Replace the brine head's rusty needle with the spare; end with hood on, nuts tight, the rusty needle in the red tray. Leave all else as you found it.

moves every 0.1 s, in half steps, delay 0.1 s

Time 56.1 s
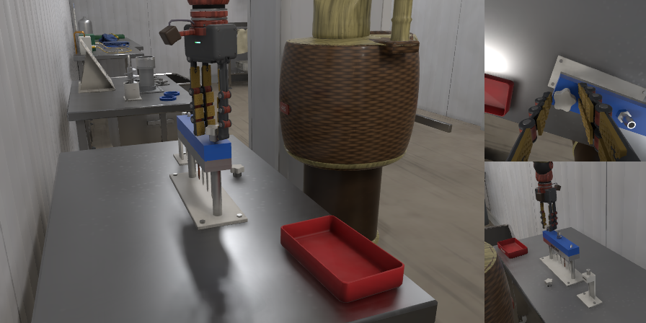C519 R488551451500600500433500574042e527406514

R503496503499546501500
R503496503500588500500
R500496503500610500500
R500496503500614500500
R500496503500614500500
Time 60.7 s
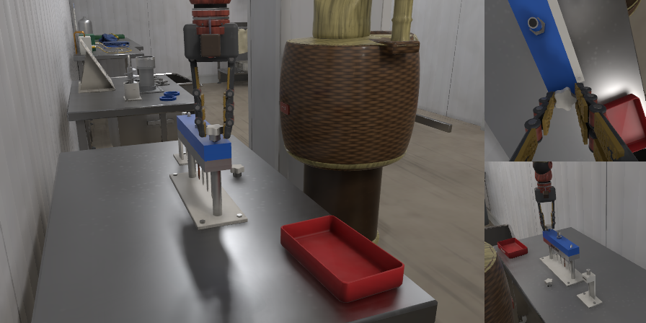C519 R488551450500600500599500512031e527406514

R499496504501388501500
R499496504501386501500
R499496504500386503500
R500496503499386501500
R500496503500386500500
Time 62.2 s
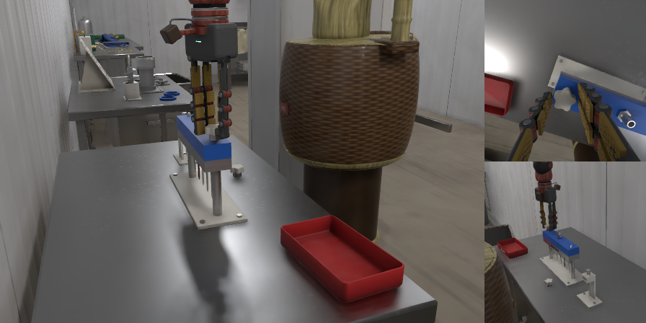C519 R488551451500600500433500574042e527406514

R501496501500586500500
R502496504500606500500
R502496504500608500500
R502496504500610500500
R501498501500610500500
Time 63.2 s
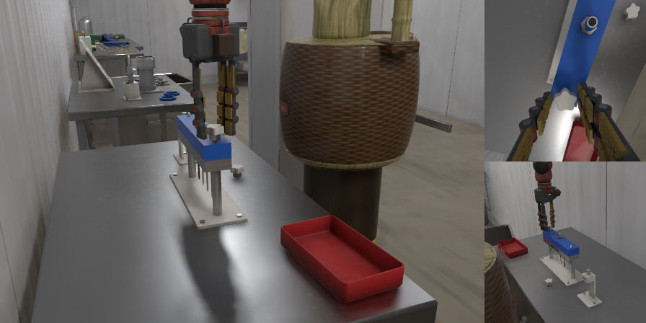C519 R488551451500600500578500562042e527406514

R501496501500610500500
R501496501500610500500
R502496504500608500500
R502496504500608500500
R502496504499610501500
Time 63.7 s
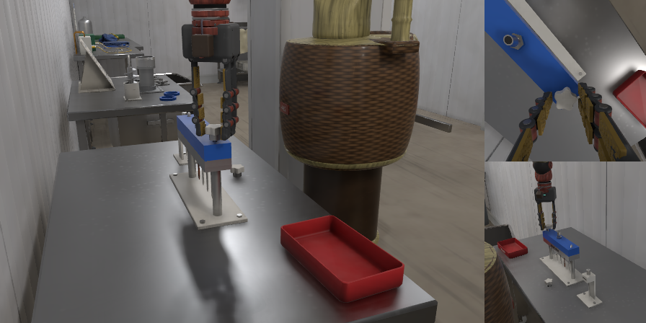C519 R488551450500600500594500467042e527406514

R502498504499610501500
R502496504499610499500
R501496501499610499500
R501496501500608500500
R501496501500608500500
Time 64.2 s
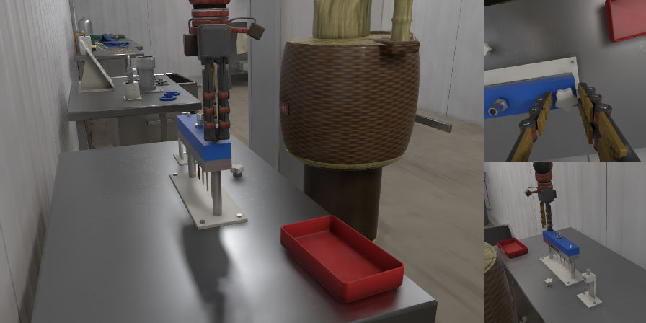C519 R488551451500600500512500401042e527406514

R500496503500610500500
R502496504500610500500
R502498504500610500500
R503496503499610501500
R503496503499608501480
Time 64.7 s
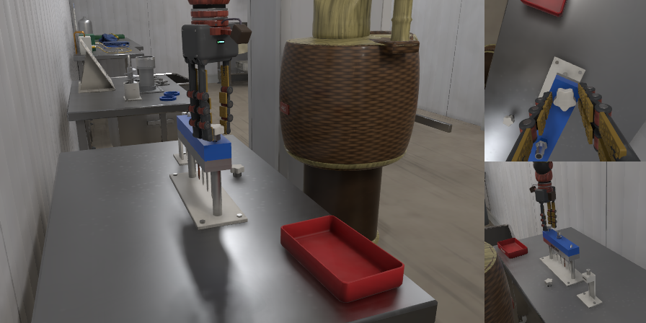C519 R488551451500600500429501429042e527406514

R503496503500608500500
R500496503500602500500
R500496503500566500500
hold
hold
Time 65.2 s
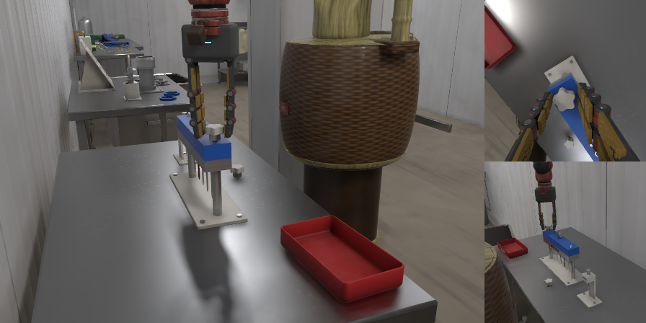C519 R488551451500600500402500520038e527406514

hold
hold
hold
R500496503499456501500
R500496503499412501500
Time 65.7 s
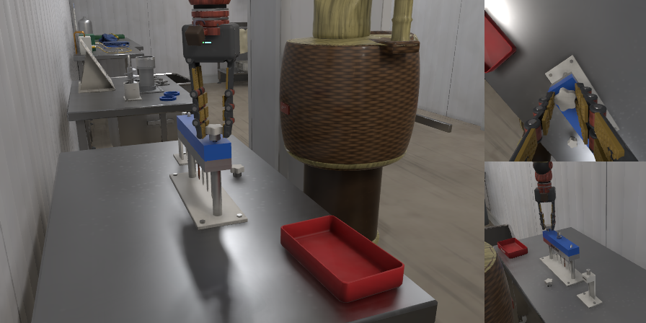C519 R488551451501600500402500521032e527406514

R500496503500394500500
R500496503500392500500
R500496503499392501500
R500496503500392500500
R500496503500392500500
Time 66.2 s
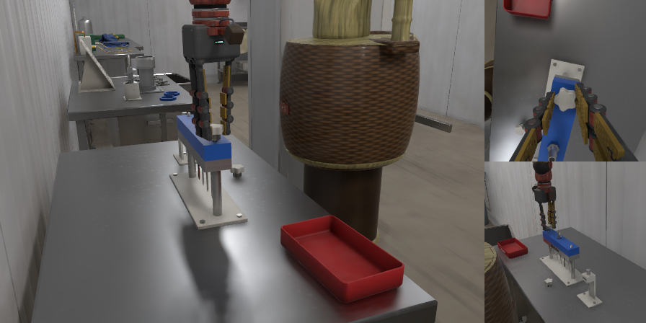C519 R488551451500600500422500437032e527406514

R500496503500392500500
R500496503500392500500
R500496503500394500500
R501496501500394500500
R501496501500392500500
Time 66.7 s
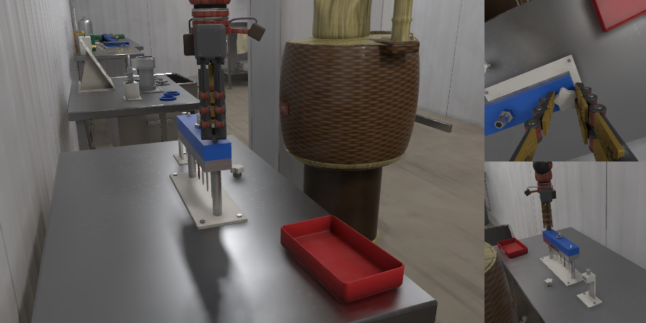C519 R488551451500600500501500400032e527406514

R501496501500392500500
R502496504500394500500
R502496504500394500500
R502496504500392500500
R502496504500392500500
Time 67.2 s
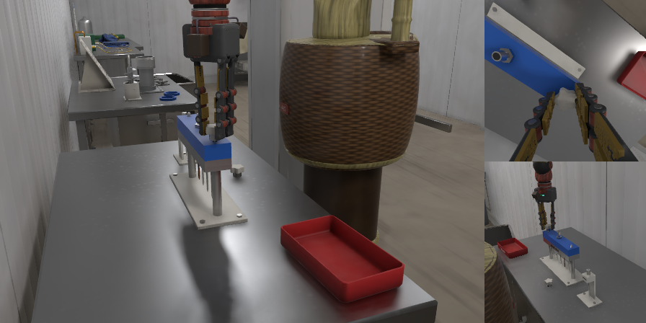C519 R488551450500600500588500453032e527406514

R502496504500394500500
R502496504500394500500
R502496504501392501500
R502496504501392501500
R502494504500394500500
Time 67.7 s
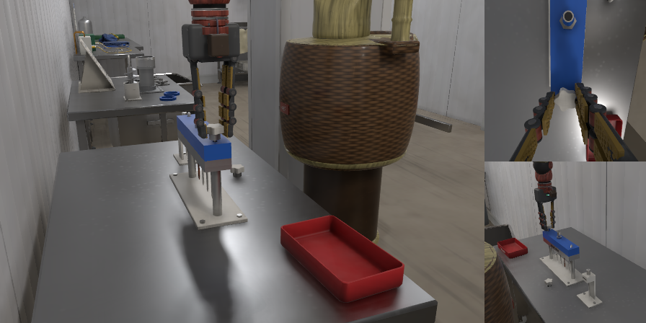C519 R488551450500600500588500548032e527406514

R502494504500394500500
R500492506501392501500
R500492506500392500500
R500492506500400500500
R502494504500436500500
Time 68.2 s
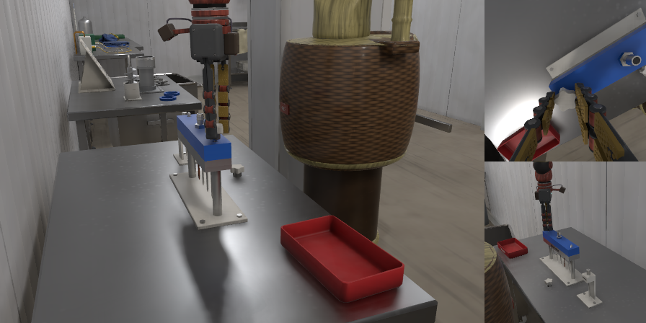C519 R488551450501600500508500600032e527406514

hold
hold
hold
R506478514500516503500
R516464527500534503500
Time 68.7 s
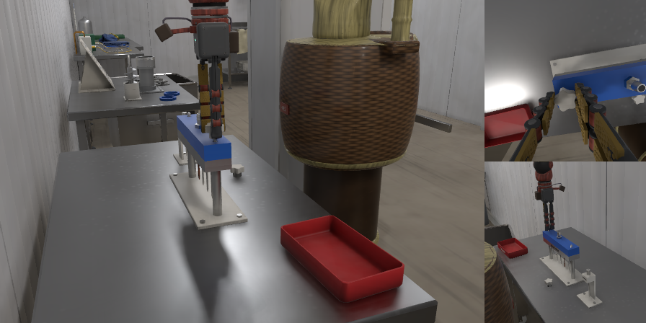C519 R488551450501600500480500598032e527406514

R531462552500562500500
R545474575501584499500
R552502586500598500500
R551532584500602500500
R545562570501604499500
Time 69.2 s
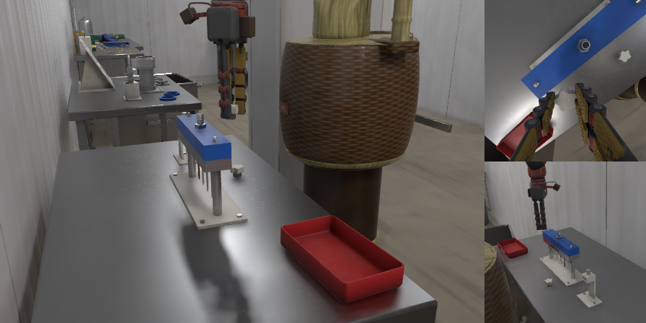C519 R496545465499600499540501592032e534396524

R534580555501604499500
R525594541501604499500
R517598532500604500500
R514600523499604501500
R511600515499600501500
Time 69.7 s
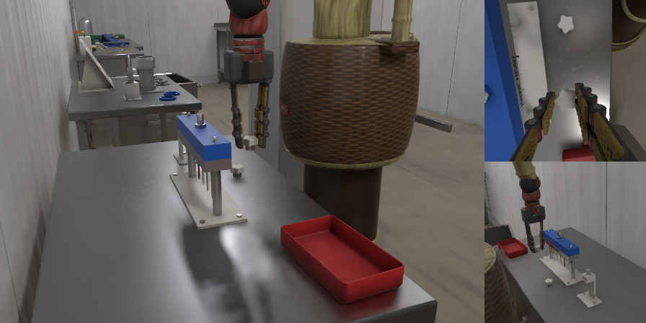C519 R505568479500600501598499520032e531405520

R508592509497588500500
R503578505497570500516
R500548503499542501500
R500524503
R501506501
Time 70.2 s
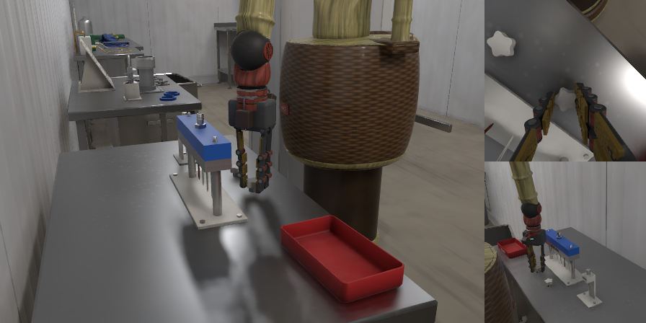C519 R506590481500600501588500452032e525422511

hold
hold
hold
hold
hold
hold
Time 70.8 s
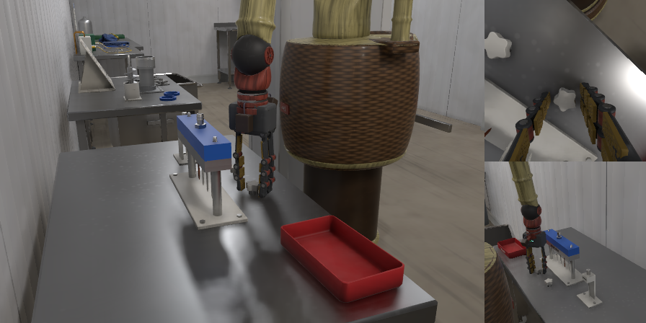C519 R506592481500600500587500451048e525423510

R502474504500502500522
R502448504500510500500
R499420501499542501500
R500404503500578500500
R494396500499596499500
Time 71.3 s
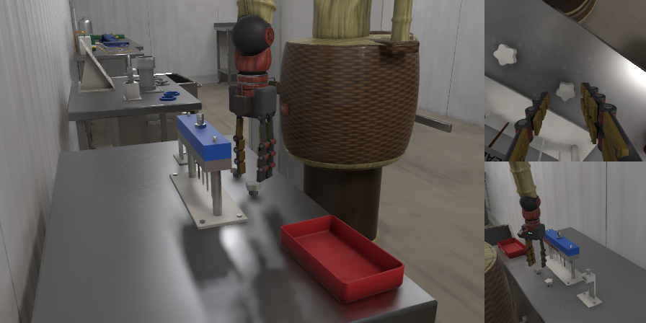C519 R506580481499600500575500434052e527415514

R492396500500598500500
R484398499501600499500
R479400500501600499500
R469404499501600499500
R459408498501600499500
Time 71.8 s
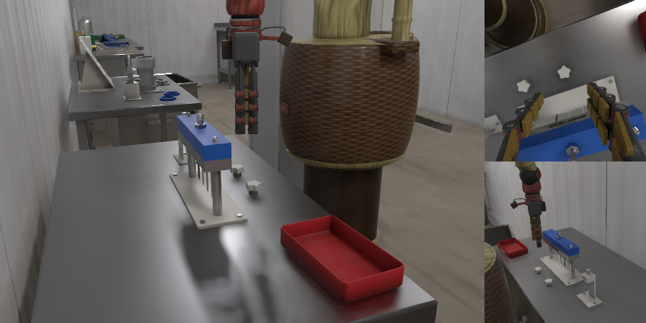C519 R502556480499600500503500400070e534397527

R442420493500598500500
R427438491500598500500
R420474490500594500500
R424506491500586500500
R449526494500568500500
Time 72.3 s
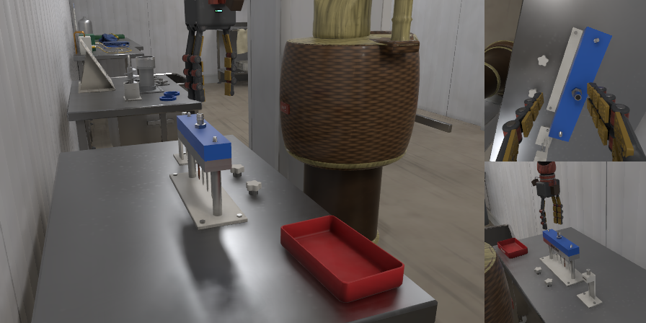C519 R484539477500600500419500442070e531391533

R474528499500546500500
R495518503500524503500
hold
hold
hold
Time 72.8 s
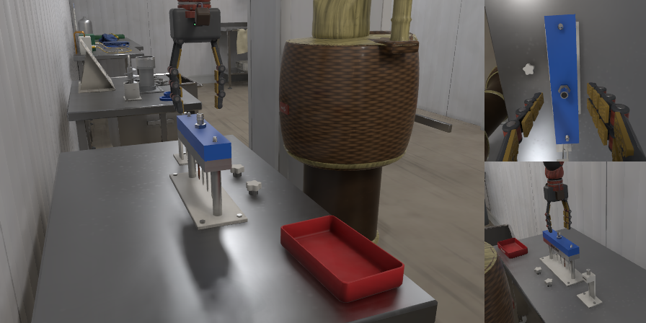C519 R478545476500600500405500469070e525396530

R500516503
R499536501
R500554503
R502558504500498500471
R503550505
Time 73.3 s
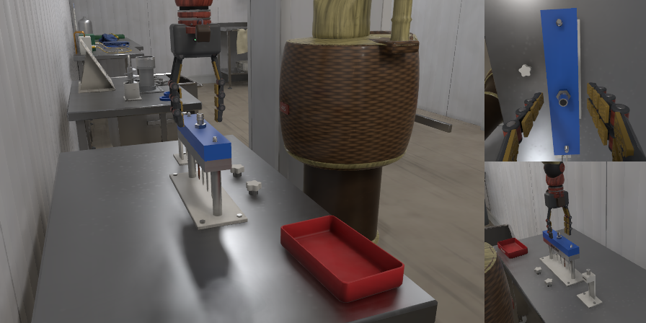C519 R478553477500600501405500468070e522400527

R503536503497500500500
R503516503
hold
R502494504
hold
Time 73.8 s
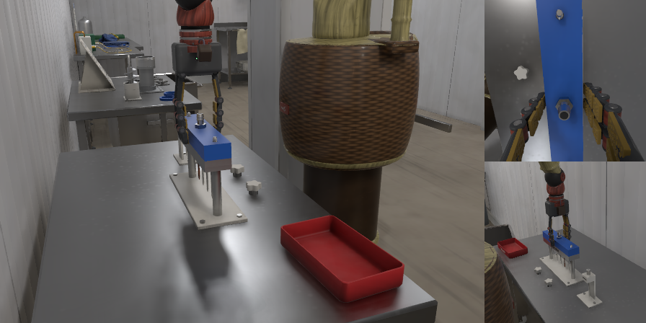C519 R479560477500600500405500468054e520405524

hold
hold
hold
R501478501
R501456501
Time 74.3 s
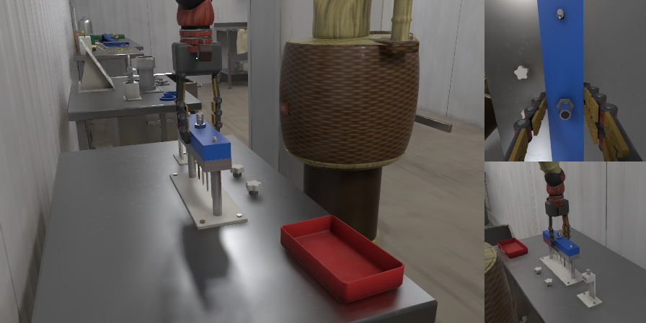C519 R479560477500600500405500468051e520405524

R501440501
R497436503
R479444497
R454456486
R429492477
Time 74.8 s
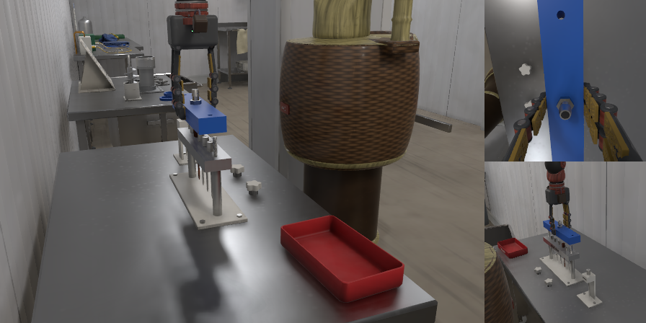C519 R476547476500600500405500468051e523398529

R415526472
R419558476
R432574480
R451588486
R465594491
